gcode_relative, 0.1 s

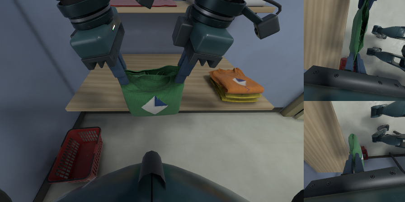R 351 -66 1043, 17 18 -97, -98 -1 -18, 7. L 347 67 1041, 17 -18 -97, -98 1 -17, 7. Base. Head 0 45. Camera 110 1 1199, 71 0 -71, 0 -100 0

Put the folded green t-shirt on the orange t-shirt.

T1 G91 G1 X0.0 Y0.0 Z0.0 A0.0 B0.0 C0.0 S5.1
T2 G91 G1 X0.0 Y0.0 Z0.0 A0.0 B0.0 C0.0 S5.7
M100 (base) 1.8 -5.0 0.0
